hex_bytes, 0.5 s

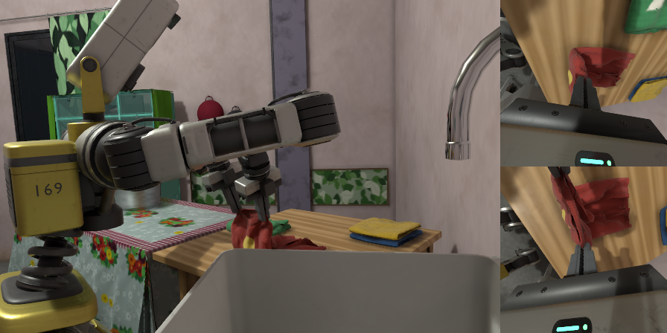R 24 255 1028, 11 94 33, 79 -28 54, 4. L -51 255 1129, 32 95 1, 79 -27 54, 3. Base. Camera 400, -1 12 99, 100 5 0

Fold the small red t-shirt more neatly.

7CBAFD9477307FA7CDFC5854B1B94471A811833FE1800800800
